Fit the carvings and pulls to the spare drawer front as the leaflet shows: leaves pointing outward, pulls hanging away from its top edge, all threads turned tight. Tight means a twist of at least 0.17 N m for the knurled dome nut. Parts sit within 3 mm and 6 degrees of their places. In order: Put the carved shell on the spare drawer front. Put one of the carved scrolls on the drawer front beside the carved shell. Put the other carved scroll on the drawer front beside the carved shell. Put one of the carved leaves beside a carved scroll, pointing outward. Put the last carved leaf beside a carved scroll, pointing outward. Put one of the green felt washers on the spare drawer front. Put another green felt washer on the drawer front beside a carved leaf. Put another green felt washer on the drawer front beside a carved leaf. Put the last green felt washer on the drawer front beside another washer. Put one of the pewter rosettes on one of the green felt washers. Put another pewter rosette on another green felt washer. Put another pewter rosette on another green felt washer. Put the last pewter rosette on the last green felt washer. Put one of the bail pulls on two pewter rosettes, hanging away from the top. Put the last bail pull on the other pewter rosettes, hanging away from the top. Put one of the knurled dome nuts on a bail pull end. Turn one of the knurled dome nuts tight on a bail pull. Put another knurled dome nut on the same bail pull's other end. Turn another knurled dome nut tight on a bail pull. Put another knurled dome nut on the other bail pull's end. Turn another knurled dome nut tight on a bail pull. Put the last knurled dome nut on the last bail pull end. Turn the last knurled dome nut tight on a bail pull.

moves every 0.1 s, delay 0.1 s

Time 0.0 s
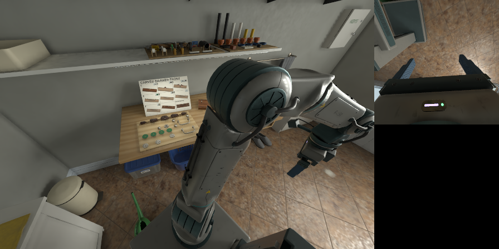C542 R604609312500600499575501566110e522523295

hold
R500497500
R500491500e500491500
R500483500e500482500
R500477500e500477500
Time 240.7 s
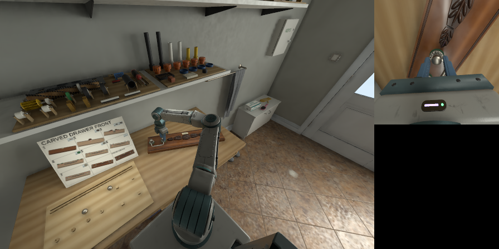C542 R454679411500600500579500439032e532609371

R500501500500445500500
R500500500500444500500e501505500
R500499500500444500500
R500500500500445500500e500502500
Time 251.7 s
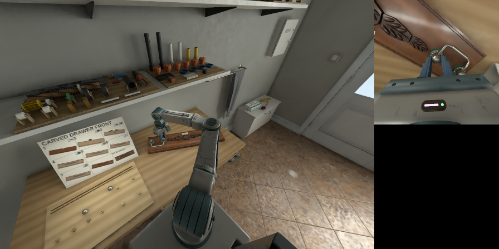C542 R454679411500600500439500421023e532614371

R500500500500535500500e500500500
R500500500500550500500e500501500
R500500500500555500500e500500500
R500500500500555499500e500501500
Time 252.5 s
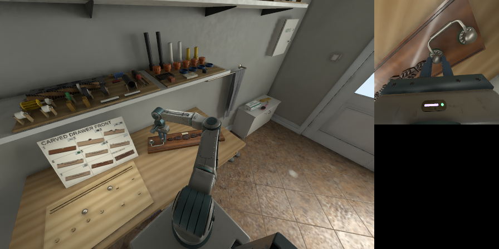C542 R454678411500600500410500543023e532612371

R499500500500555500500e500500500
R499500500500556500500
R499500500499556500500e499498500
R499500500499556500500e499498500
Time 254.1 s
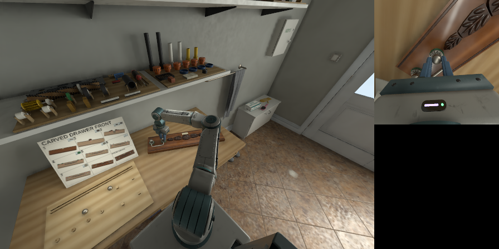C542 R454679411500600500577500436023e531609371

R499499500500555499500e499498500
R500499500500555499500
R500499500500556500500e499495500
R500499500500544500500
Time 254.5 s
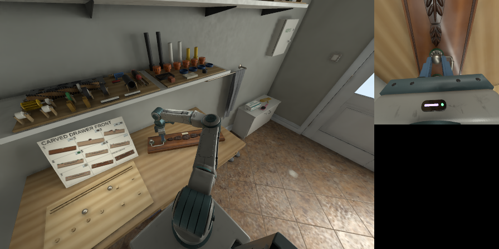C542 R455678411500600500506500400023e531607371

R500499500500522500500
hold
hold
R500499500500499500510
R500499500500499500509
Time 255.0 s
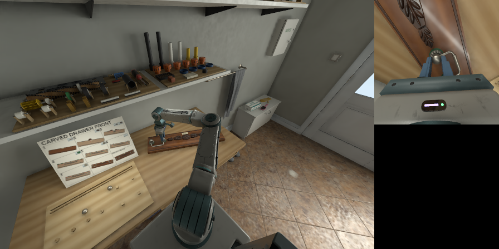C542 R454678411500600500486500401023e531606370

R500499500500500500500
hold
hold
hold
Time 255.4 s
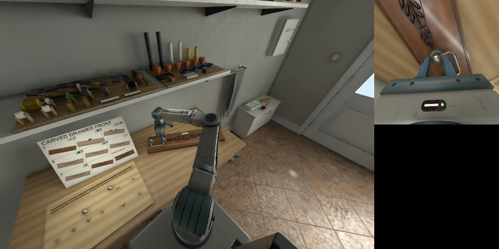C542 R454678411500600500487500401032e531606371

R500500500500496500500
R500500500500477500500e499505501
R500500500500457500500
R500500500500447500500e501505500
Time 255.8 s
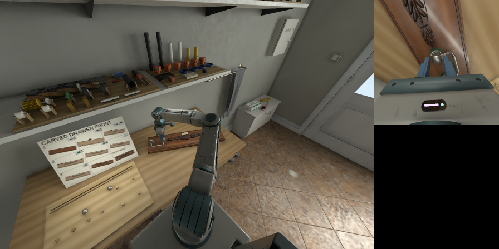C542 R454678411500600500509500400032e531607371

R500500500500445500500
R500500500500444500500e501505500
R500500500500444500500
R500500499500444500500e501504500
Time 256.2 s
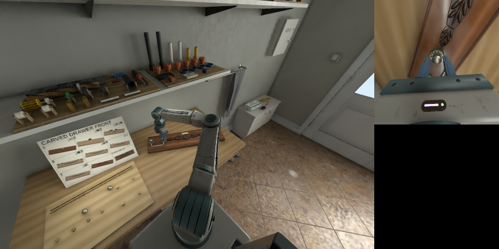C542 R454678411500600500572500431032e531608371

R500500500500444501500
R500500500500445501500e502505500
R500500500500445500500
R500500500500444500500e498504501
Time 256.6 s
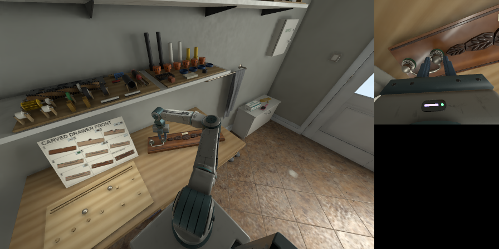C542 R454679411499600500599501516032e532611371

R500500500500444500500
R500500500500445500500e500503500
R500499500501445500500e501505500
R500500500500444500500
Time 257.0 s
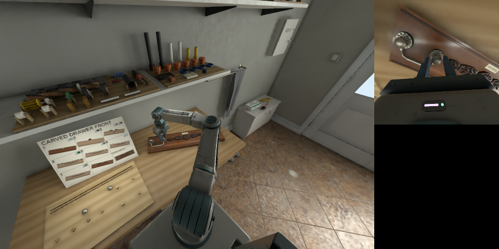C542 R454678411500600500555500583032e532612371

R500500500500444500500e500501500
R500500500500445501500
R500500500500445501500e501504500
R500500500500444500500
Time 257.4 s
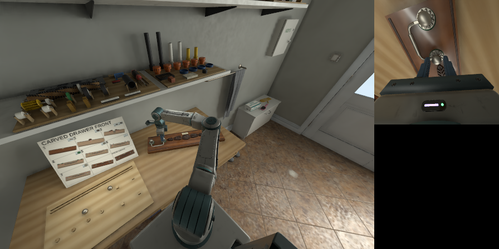C542 R454678411500600500477500597032e532613371

R500501500500444500500e500503500
R500500500501444500500
R500499500500445501500e500501500
R500499500500445501500e500502500
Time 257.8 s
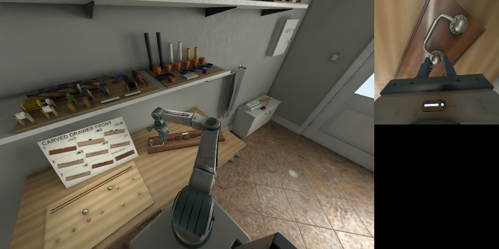C542 R454679411500600500413500549032e532613371

R500500500500444500500e500503500
R500500500501444500500
R500500500500445500500e500501500
R500500500500445500500e500503500
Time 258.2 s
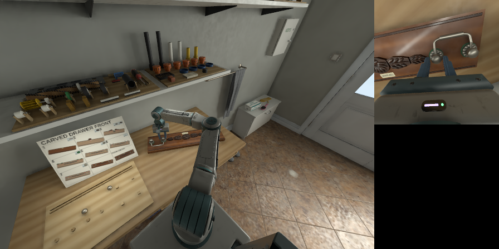C542 R454678411500600500405500469032e532613371

R500500500500448501500
R500500499500467501500e501502500
R500500500500488500500
hold
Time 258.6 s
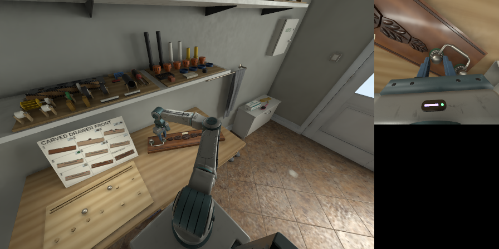C542 R454678411500600500438500422032e532613371

R500500500
R500499499500500500478
hold
R500500500
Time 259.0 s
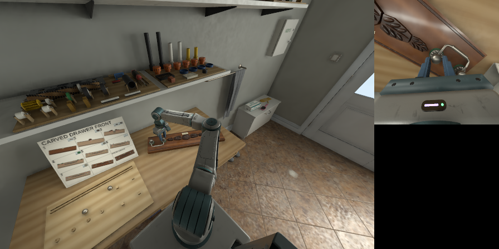C542 R454678411500600500439500421024e532614371

hold
R500500500500504500500
R500500500500523500500e500500500
R500500500500544500500
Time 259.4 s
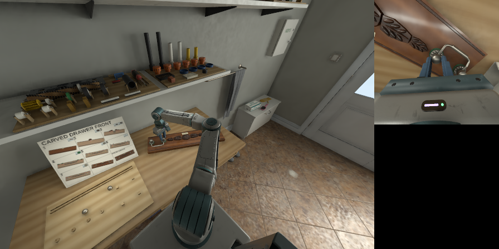C542 R454678411500600500429500430024e532614371

R500500500500553500500e500499500
R500500500500555500500e500500500
R500500499500556500500e500500500
R500500499500556500500e498500501
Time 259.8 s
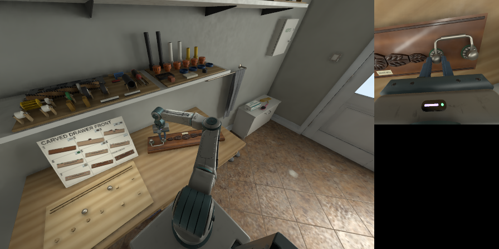C542 R454678411500600500400500503024e532612371

R499500499499555500500
R499500499499555500500e500500500
R499500499500556499500
R499500500500556499500e499498500
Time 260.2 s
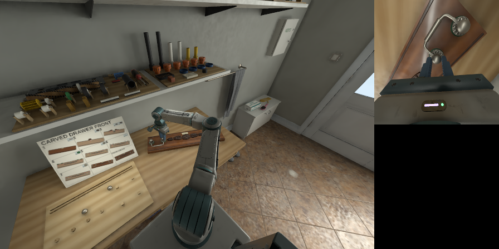C542 R454678411500600501434499575024e532612371

R499500500499556500500e500502500
R499500500499555500500
R499500500499555500500e499497500
R499500500500556500500e500501500
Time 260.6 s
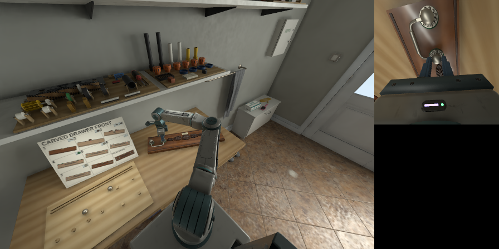C542 R455679411500600500510500600024e532612371

R499500500500556500500
R499500501500556500500e499497500
R499499501500556500500e500500500
R499499501500556500500
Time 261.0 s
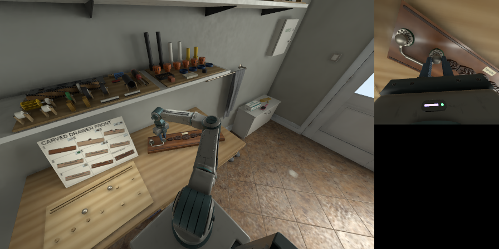C542 R455678411500600500580500560024e532611371

R499499501500555500500e499496500
R499499501500555500500e499498500
R499499501500556500500e500499500
R499499501501556500500
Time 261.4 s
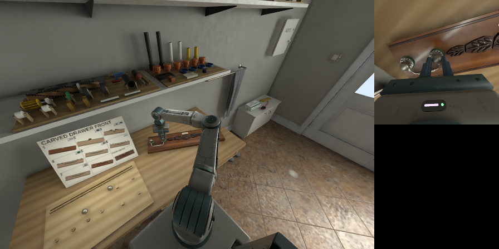C542 R454678410500600499598500483024e532610371

R499499501501556500500e500498500
R500499501500556500500
R500499501500556500500e499496500
R500499501500555499500e499498500
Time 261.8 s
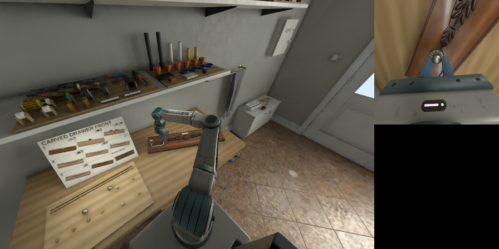C542 R454679411500600500554500416024e532609371

R500499501500555499500
R500499500500552500500e499496500
R500499500500533500500
R500499500500512500500
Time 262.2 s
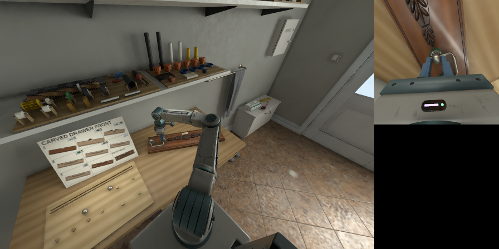C542 R454678411500600500489500401024e531607370

hold
hold
R500499500500500500510
R500499500500500500508
hold
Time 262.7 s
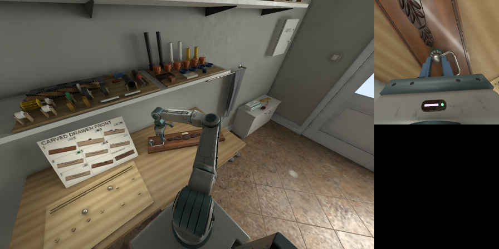C542 R454678411500600500487500401034e531607370

hold
R500500500500497500500
R500500500500478500500e501503500
R500500500500457500500
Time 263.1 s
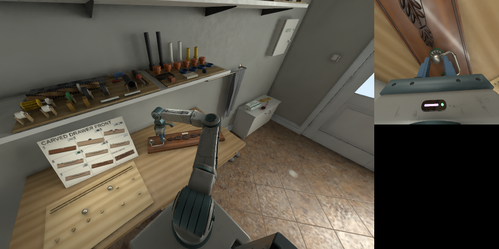C542 R454678411500600500492500400032e531607371

R500500500500447500500e501504500
R500500500500445500500
R500500500500445500500e501505500
R500500500500445500500
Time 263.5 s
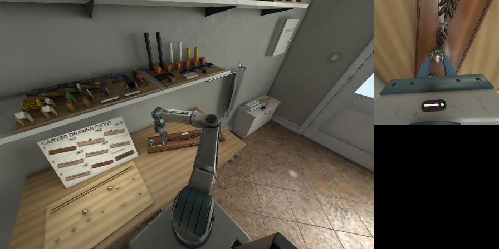C542 R454678411500600500556500417032e531608371

R500500499500445500500e501505500
R500500500500445500500
R500500500500445500500e501505500
R500500500500445500500
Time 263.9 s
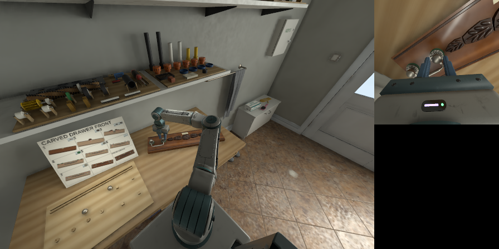C542 R454678411500600500600500494032e532610371

R500500500500445500500e500502500
R500500500500445500500e500503500
R500500500500445500500
R501500500500445500500e500501500
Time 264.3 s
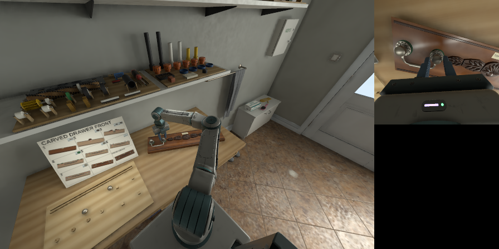C542 R454678411500600500573500568032e532611371

R500500500500445500500e500503500
R500500500500445500500e501505500
R500499500500445500500
R500500500500449501500e500500500
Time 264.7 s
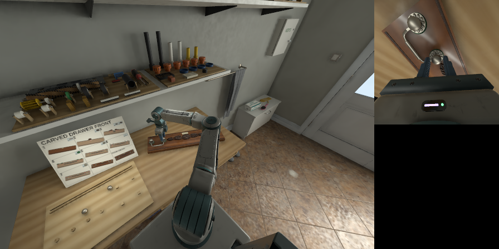C542 R454679411500600500500500600032e532613371

R499500500500467500500
hold
R500499500
hold
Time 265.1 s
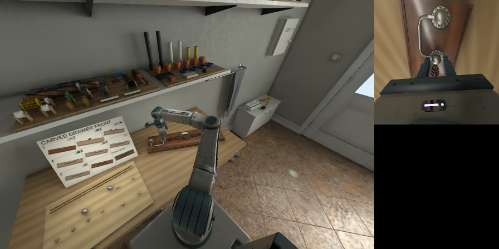C542 R454677411500600500462500592032e531611371

R500500500500500501479
hold
R500500500500500500500
hold
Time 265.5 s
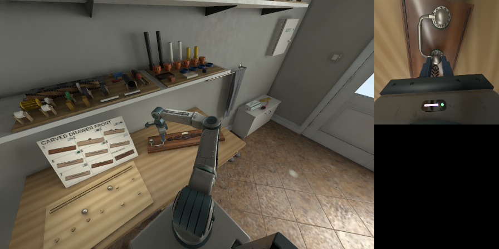C542 R454678411500600500462500592023e532611371

R500500500500513500500e501503500
R500500500500534500500
R500500500500550500500e500498500
R500500500500555499500e499499500
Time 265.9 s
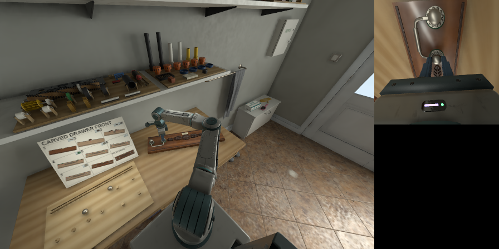C542 R454679411499600500493500600023e532612371

R500500500500555499500e499499500
R500500500500555500500e498499501
R500500500500556500500
R500500500500556500500e500498500
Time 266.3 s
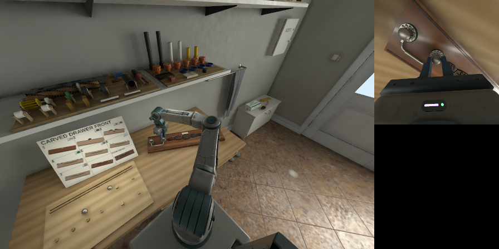C542 R454678411500600500568500573023e532611371

R500500499500556500500
R500500499500555500500e500498500
R499500499500555500500e500500500
R499500499499556500500
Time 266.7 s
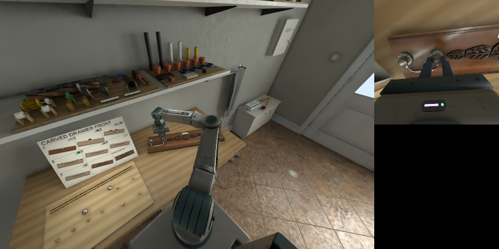C542 R454678411500600501600500500023e532610371

R499500499499556500500e499497500
R499500500500556500500e500500500
R499500500500556500500
R499500500500556500500e499496500
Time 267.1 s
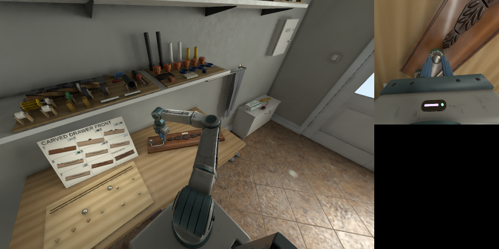C542 R454678411500600500568500427023e531609371

R500500500500544500500
R500500501500523500500
hold
R500500500500502500500
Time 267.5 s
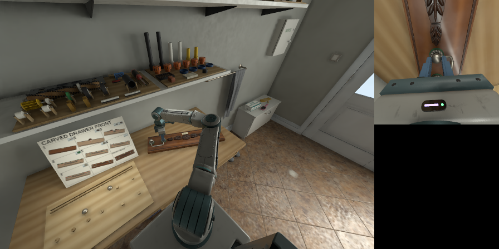C542 R454678411500600500525500403024e531608371

hold
hold
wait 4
R500501500500501500510
R500501500500501500508
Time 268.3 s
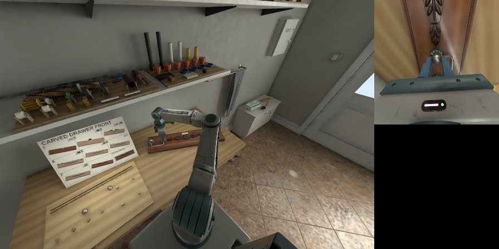C542 R454678411500600500524500403029e531608371

R500500500
hold
R500499500500492500500e501504500
R500500500500478500500
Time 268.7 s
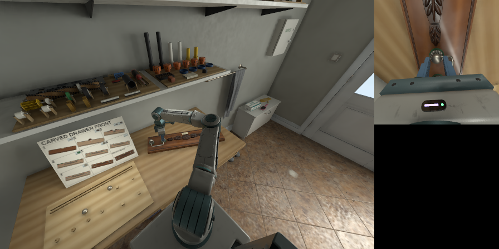C542 R454678411500600500525500403032e531608371

R500500500500468500500
R500500500500465500500e500501500
R500500500500473500500
R500500500500487500500
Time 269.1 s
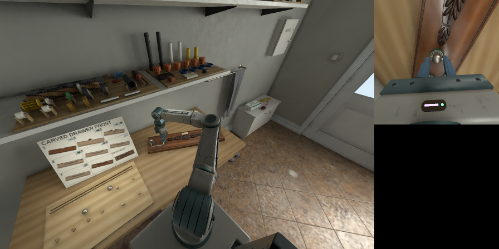C542 R454678411500600500565500424032e531609371

R500500500
hold
R500500500500500500479
hold
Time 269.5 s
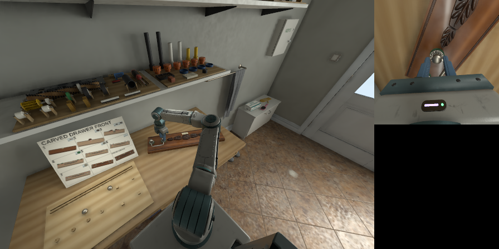C542 R454678411500600500569500428032e531609371

hold
hold
R499500500500504500500
R499500500500522500500e500501500
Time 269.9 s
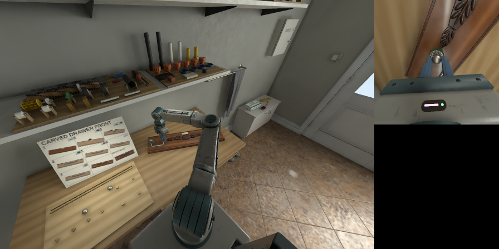C542 R454678411500600500569500428024e531608371

R499500501500541500500e500501500
R500500501500551500500
R500500501500551500500e500498500
R500500500500533500500
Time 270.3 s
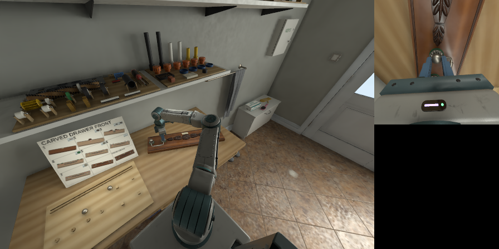C542 R454678411500600500518500402025e531608371

R500500500500513500500
hold
hold
R500500500500500500510
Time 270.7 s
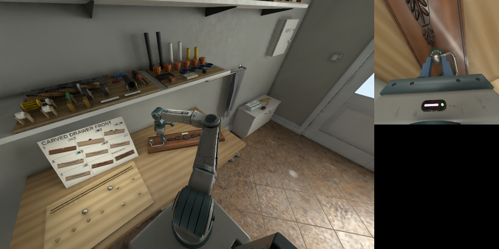C542 R454679411500600500498500400024e531608371

R500500500500500500509
R500498500
R499491499
R498484497500499500505
